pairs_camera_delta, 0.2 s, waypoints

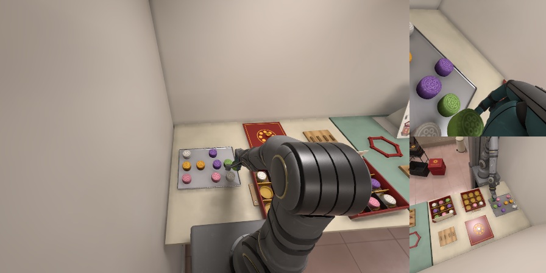R 144 121 734, -1 68 74, 0 -74 68, 25, tips 13 13 105, 12 63 105, 5 37 56. Base. Head -5 48. Camera 732, 0 -68 -74

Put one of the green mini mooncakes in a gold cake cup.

position x=+120 y=-14 z=-1 rotation rx=+0.2 ry=+10.2 rz=+10.9 grip=-16 thumb thumb_x=+0 thumb_y=+12 thumb_z=-2 index index_x=+1 index_y=-11 index_z=-2 middle middle_x=+0 middle_y=+0 middle_z=-1 | base forward=+0 left=+1 turn_left=+0.0 | head pan=-0.1 tilt=+0.0
